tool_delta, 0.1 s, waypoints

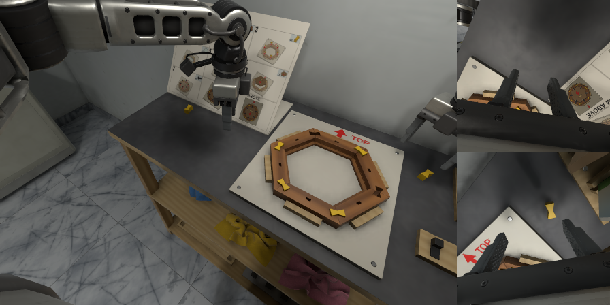R 467 372 340, 0 100 0, 46 0 -89, 86. L 1 334 414, 0 100 0, 17 0 99, 46. Base. Camera 444, 0 75 67, 100 0 0

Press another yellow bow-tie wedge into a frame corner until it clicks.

R507505502500500500500 L499500500500500500500 B500500500
